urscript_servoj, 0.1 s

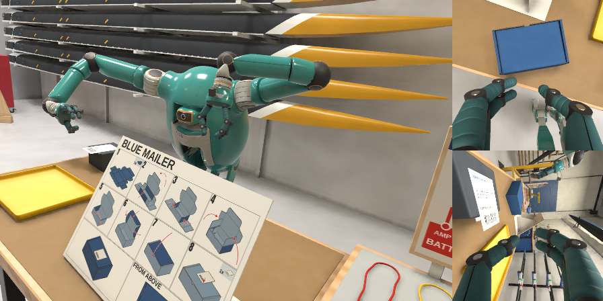R joints 92 104 -105 98 26 67 49, 465 -315 172, 30 95 -8, 3 8 100, 25, tips 0 -22 145, 12 20 146, -12 20 146. L joints 127 95 -79 137 -83 83 -19, 417 243 228, 34 1 -94, 0 -100 -1, 35, tips 0 26 145, 12 -25 147, -12 -25 147. Torso joints 401. Base. Camera 1277 654 465, -88 -36 -29, -41 91 10
servoj([1.5993, 1.8081, -1.8311, 1.7060, 0.4540, 1.1645, 0.8474]) # right
rq_move(204) # right
set_thumb([0.000, -0.022, 0.145]) # right
set_index([0.012, 0.020, 0.146]) # right
set_middle([-0.012, 0.020, 0.146]) # right
servoj([2.2205, 1.6606, -1.3769, 2.3876, -1.4407, 1.4557, -0.3389]) # left
rq_move(185) # left
set_thumb([0.000, 0.026, 0.145]) # left
set_index([0.012, -0.025, 0.147]) # left
set_middle([-0.012, -0.025, 0.147]) # left
set_torso([0.401])
set_base([0.000, 0.000, 0.0000])

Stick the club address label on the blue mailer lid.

servoj([1.5879, 1.7874, -1.8326, 1.6958, 0.4618, 1.1601, 0.8312]) # right
rq_move(203) # right
set_index([0.012, 0.021, 0.147]) # right
set_middle([-0.012, 0.021, 0.146]) # right
servoj([2.2203, 1.6591, -1.3772, 2.3856, -1.4397, 1.4562, -0.3393]) # left
rq_move(184) # left
set_thumb([0.000, 0.027, 0.146]) # left
set_middle([-0.012, -0.026, 0.147]) # left
set_base([0.000, 0.000, 0.0001])
